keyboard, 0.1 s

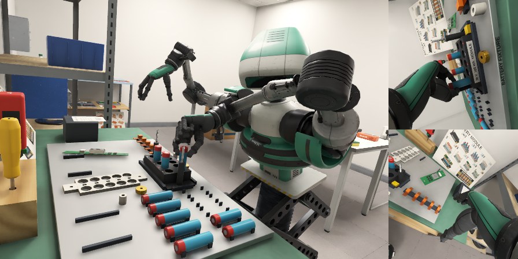R -132 128 971, 1 100 0, -85 0 -53, 96, tips 15 -12 123, 21 106 124, 4 106 125, -13 107 122, -28 104 102. L 0 220 633, -12 50 -86, 99 1 -13, 6, tips 15 -32 124, 16 -62 125, 6 -45 63, -10 -43 56, -22 -41 51. Base. Camera 313, 3 24 97, 99 -13 0

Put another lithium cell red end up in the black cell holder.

L> f3 x6
